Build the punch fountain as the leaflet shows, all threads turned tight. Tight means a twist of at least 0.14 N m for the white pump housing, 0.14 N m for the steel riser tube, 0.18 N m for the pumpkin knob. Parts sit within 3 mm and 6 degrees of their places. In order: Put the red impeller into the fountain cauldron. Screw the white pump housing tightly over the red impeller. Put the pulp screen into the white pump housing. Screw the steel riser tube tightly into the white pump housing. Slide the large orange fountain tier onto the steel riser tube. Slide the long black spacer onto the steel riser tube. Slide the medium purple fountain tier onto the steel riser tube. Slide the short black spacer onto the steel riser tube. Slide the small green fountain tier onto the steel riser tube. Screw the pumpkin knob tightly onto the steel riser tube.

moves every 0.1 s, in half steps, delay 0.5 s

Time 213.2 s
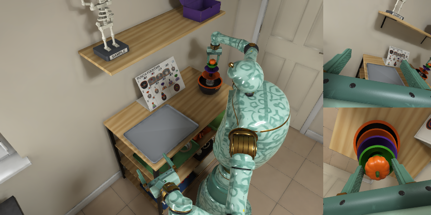C544 R592754636500600501401500484062e640697581 L482697373450507586585483550110e563743328

R500500500501380499500
R500498500500382500500
R500500500500382500500
R501500499503378500500e503510500
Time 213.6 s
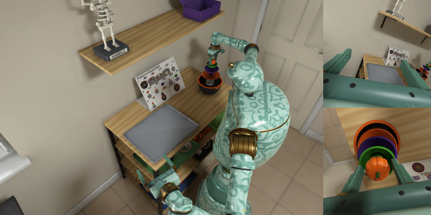C544 R592754636500600500448500415062e640698581 L482698373450507586585483550110e563743328

R501500499503380500500
R500498500501380499500
R500498500501382499500
R500500500500380500500
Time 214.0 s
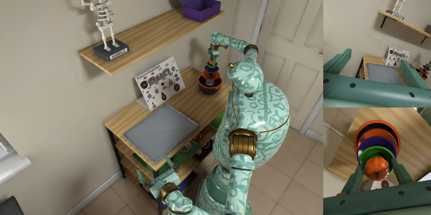C544 R592754636500600500531500405062e640699581 L482697373450507586585483550110e563743328

R503500500500380500500
R500500500500380500500e501510501
R500500500503380500500
R500500500503386500495
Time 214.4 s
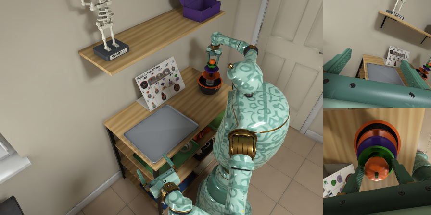C544 R591754636500600501593500462062e640701581 L482697373450507586585483550110e562744327

R501500499500428500500
R500498500500472500495
hold
R500500500500502500495
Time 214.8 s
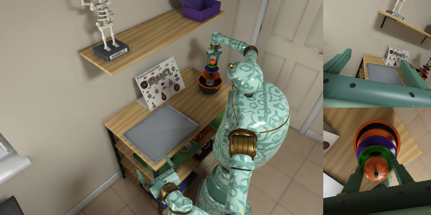C544 R591754636500600501588500547062e640702581 L482697373450507586585483550110e563743328

hold
R500500500500500500495
hold
R500500500500500500495
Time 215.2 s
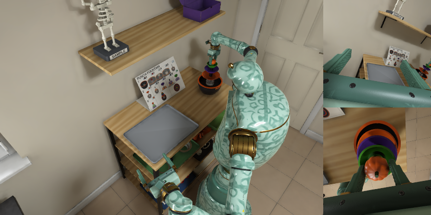C544 R592754636500600501569499573052e640702581 L482698373450507586585483550110e563744328

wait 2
R501500499499548501500
R501500499499594501500
R500500500499616501500e501500501
R500500500499618501500
R500500500499618501500
